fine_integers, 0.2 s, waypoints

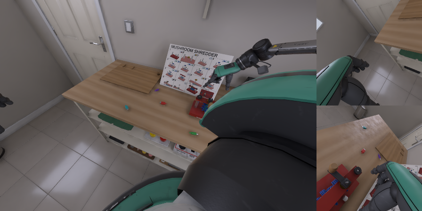R 254 -579 178, 3 -7 -100, 76 64 -3, 72, tips 15 -12 123, 15 105 124, 6 44 75, -10 40 66, -21 39 60. L 486 189 280, 0 0 -100, -100 0 0, 96, tips 15 12 123, 21 -106 124, 4 -106 125, -13 -107 122, -28 -104 102. Base. Head -37 46. Camera 79 -49 525, 53 -42 -74, -60 -80 2
25378,-57925,17773,12983,27950,-849,7167,1487,-1238,12292,1534,10465,12408,595,4392,7473,-965,4041,6587,-2134,3869,5954,48641,18892,27984,22216,-22211,-2,9600,1506,1198,12309,2110,-10566,12423,397,-10620,12530,-1254,-10690,12154,-2813,-10441,10220,0,0,0,-6471,8020

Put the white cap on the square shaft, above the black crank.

25293,-58493,17737,15297,27184,20,7136,1481,-1201,12349,1526,10570,12396,603,4346,7486,-967,4045,6574,-2113,3870,5955,48650,18886,27969,22213,-22210,1,9600,1502,1198,12309,2112,-10565,12424,396,-10618,12530,-1256,-10691,12154,-2815,-10440,10221,-2,-4,1,-6486,7996
